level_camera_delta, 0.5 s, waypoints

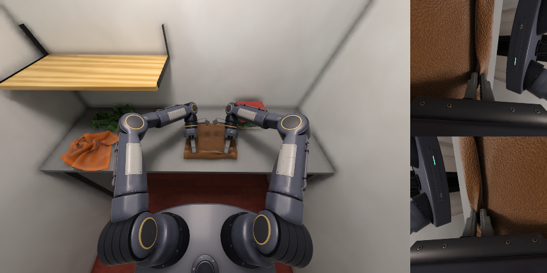R 114 638 397, -17 67 -73, 2 74 67, 7. L -60 637 399, 10 66 -74, -3 -74 -67, 5. Base. Head 0 52. Camera 1467, 0 79 61, 100 0 0

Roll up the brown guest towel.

R500496500504500499523 L500496500505500500528 B500501500 E501499
